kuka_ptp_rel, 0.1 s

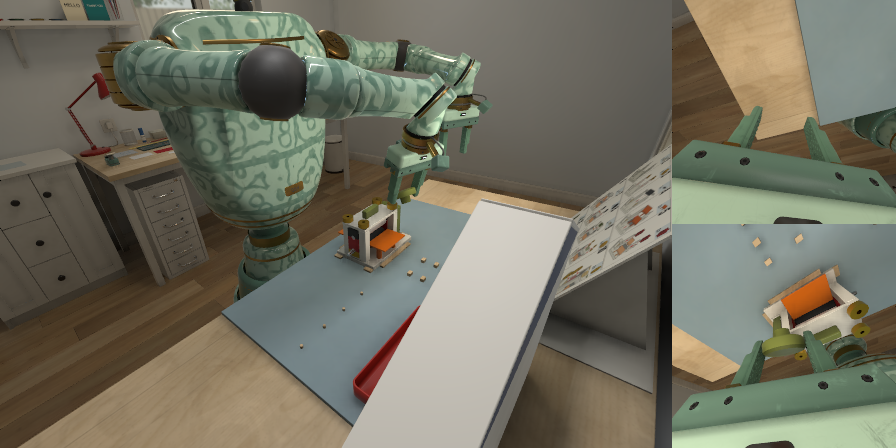R joints 96 -5 -102 74 135 -91 120, 402 105 154, -27 9 -96, -31 -95 0, 53. L joints 54 87 -56 117 114 -100 31, 368 434 161, 0 1 -100, -50 -86 -1, 59. Torso joints 328. Base. Camera 738 -467 450, -61 63 -49, 74 67 -7

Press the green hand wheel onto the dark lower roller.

R: PTP_REL {A1 0.92, A2 0.73, A3 -0.73, A4 2.34, A5 -1.17, A6 0.80, A7 -1.31}
R: GRIP(43.4)
L: PTP_REL {A1 -0.04, A2 -0.01, A3 -0.03, A4 0.02, A5 -0.07, A6 0.06, A7 0.01}
